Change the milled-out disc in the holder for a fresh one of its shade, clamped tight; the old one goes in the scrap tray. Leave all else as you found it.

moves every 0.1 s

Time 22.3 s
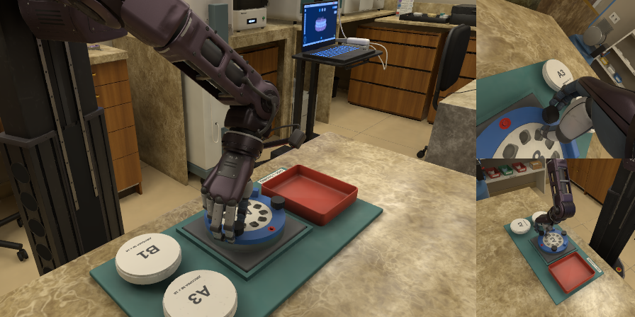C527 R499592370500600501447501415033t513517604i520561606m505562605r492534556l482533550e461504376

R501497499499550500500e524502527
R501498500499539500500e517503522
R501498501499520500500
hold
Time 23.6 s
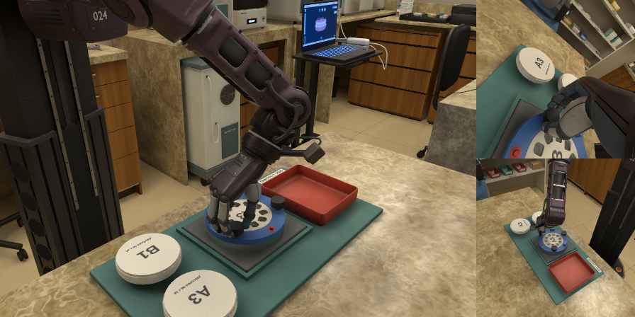C527 R500592370500600500415500447020t513522605i520554606m505555606r492534556l482533550e468505384

Rt504536482i497481492m499484491r500500497l501500498
R500500501500489500500t505538480i497480491m499482491
R499499501500470500500t504535482i497480492l501500498
R499499501500456500500t504533484m501484493r500500498l500500498e495477492
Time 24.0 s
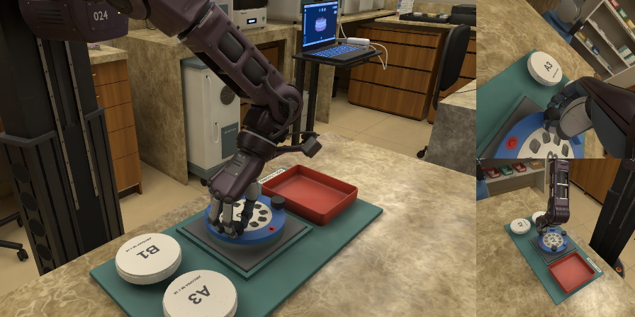C527 R500592370500600500433500426015t513525604i521553605m502552604r492534553l483533547e468503383

R499499501500451500500t503530486i497482493m502487494r500500498
R499499501500450500500t502526490i497486495m502490496r500500498l500500498e482489478
R499500501500450500500t501519493i497489496m502493497r500500498e470502466
R499500501501450500500t501514495i497491497m501495498r500500498l500501498
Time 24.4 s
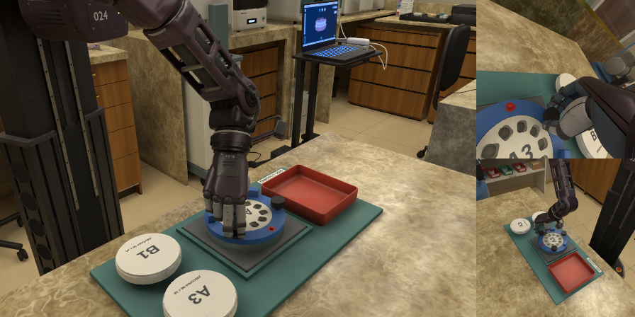C527 R500592370500600500499500400016t513524604i521553605m504553605r492533550l482533545e461498375

R500500501501450500500t500511497i498493498m501497499r500500498
R500500501500450500500t500509498i498494498m501498499r500501498
R500500501500451499500t500514496i498491497m501496498l500501499
R500500501500451499500t502520493i498489496m500492497
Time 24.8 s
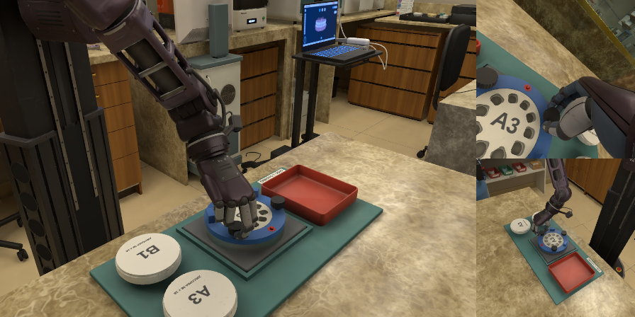C527 R500592370499600501566501425018t512524604i520553605m505554604r492534548l482535544e450495366

R500499501500451500500t502524491i498486495m500490496r499501499l500501499
R500499500500450500500t504528488i498484494m500488495
R500500500500450500500t504530487i497483494m500487495
R500499501500461499500r500501499
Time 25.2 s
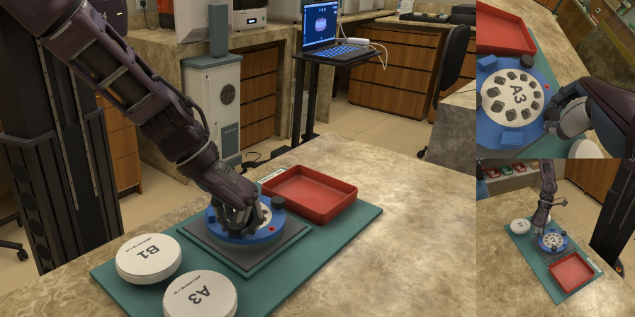C527 R500592370499600500599501486016t512524604i521553605m506554605r491535547l482535543e438496359

R500499501500480499500t504528488i496485494m499488495
Rt503524491i497486495m499490496
Rt502520493i498488496m499492497r500501500
Rt502518494i499489496m500493497
Rt502515495i499490497m500494498
Rt502514496i498491497m500495498
hold
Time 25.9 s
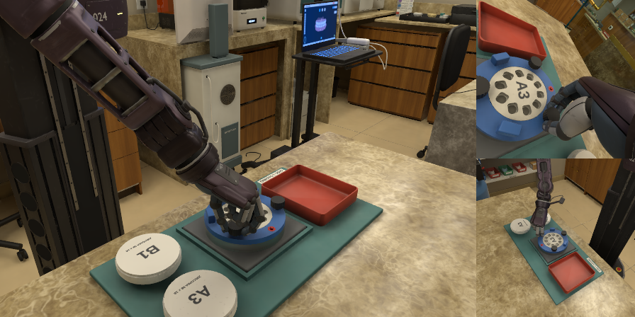C527 R500592370500600500600500496017t513523604i520553606m505554605r492536547l482535543e436496358

Rt501511497i498493498m500497499
Rt500504499i500498499m500499499
Rt500499500i501501500m500501500
Rt500497500i501503500m500503500
Rt500495500i500505500m500505500
Rt500493500i499509500m500508501r500498502l500498502
Rt500496500i499506500m500505501r500499503l500499502
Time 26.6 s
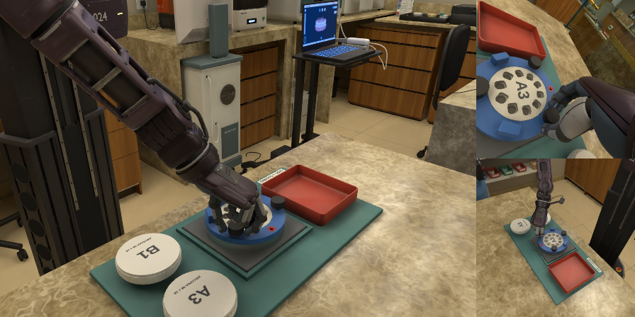C527 R500592370499600500600501496028t513518604i521559606m505559605r492536547l482535543e436496358

Rt500499500r500498505l500498505
R500499501500503500500r500500504l501499503e496505498
R501499501500520500500r500500502
R500500501500539500500r500500502l500500501
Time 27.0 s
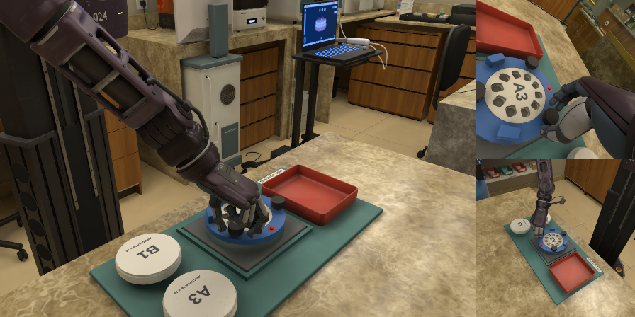C527 R500592370499600500599501484033t513517604i520562606m505562606r492534552l482533547e435498358

R499500501500548500500l500500501e490535498
R499499501500550500500r500500502
R497499499500550500500r500500502l500500501
R500499502499550500500l500500501e530511515
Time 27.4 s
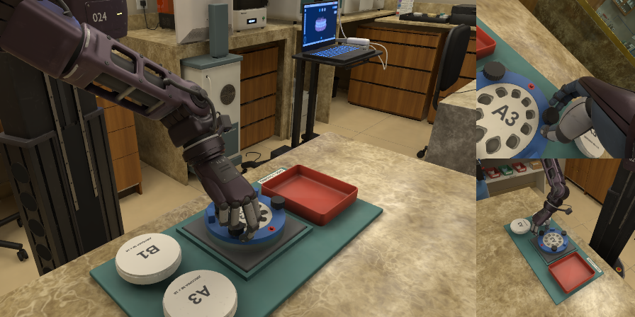C527 R500592369500600502565501424032t513517604i520562606m505562606r492534554l482533548e436509359

R501500502499550500500l500500501e535503518
R501499501499550500500l501500501e542493523
R500499501499550501500e544485527
R500499500499549501500e544483531
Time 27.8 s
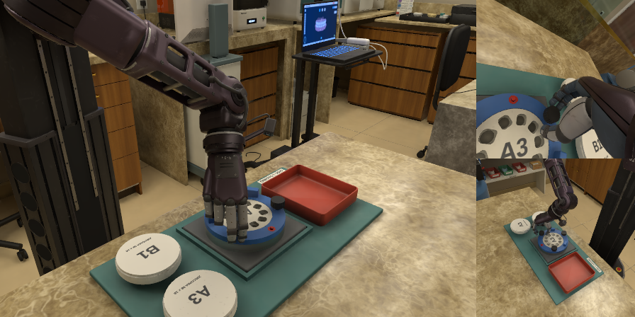C527 R499592370500600502498502400032t513517604i520562606m505562606r492534555l482533550e452508368

R501498500499550500500e539486532
R502497499499550500500e529495528
R501497500499550500500e525500527
R500499500499547500500e521502526
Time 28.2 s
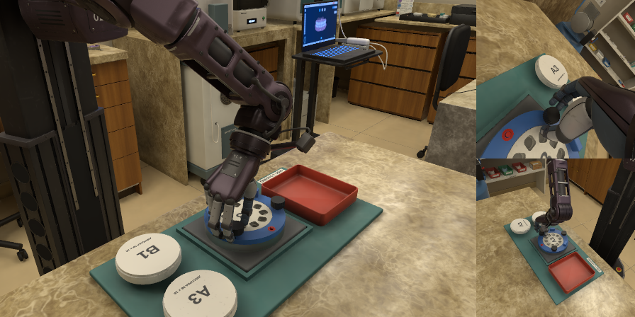C527 R499592370500600501432501427032t513517604i520562606m505562606r492534555l482533550e465505380

R501498501499530500500
hold
hold
hold
